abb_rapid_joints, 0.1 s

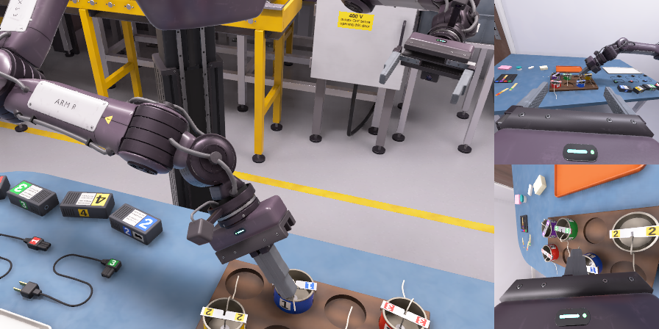R joints 44 33 -57 87 -39 -35 -42, 626 -62 83, 58 33 -75, -41 -68 -61, 0. L joints -27 44 33 117 -58 27 -139, 443 266 246, 57 -80 -20, -81 -59 4, 110. Torso joints 762. Camera 984 -258 597, -75 29 -60, 37 93 -1
T_ROB_R: MoveAbsJ [43.7,32.9,-56.7,87.4,-39.1,-35.4,-41.7], vmax, fine, tool0;
T_ROB_R: g_MoveTo 0.0;
T_ROB_L: MoveAbsJ [-27.0,43.9,33.2,116.8,-58.3,26.6,-139.0], vmax, fine, tool0;
T_ROB_L: g_MoveTo 110.0;
Set_torso [762.1];

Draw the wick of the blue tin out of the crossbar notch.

T_ROB_R: MoveAbsJ [43.2,32.3,-56.7,91.2,-40.6,-38.9,-39.0], vmax, fine, tool0;
